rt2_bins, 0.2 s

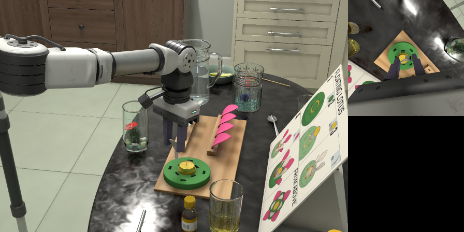R 711 161 109, -2 -5 -100, -96 29 0, 32. Camera 1177 -743 742, -40 78 -48, 89 46 0

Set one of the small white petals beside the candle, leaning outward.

0 129 121 117 128 129 99 183
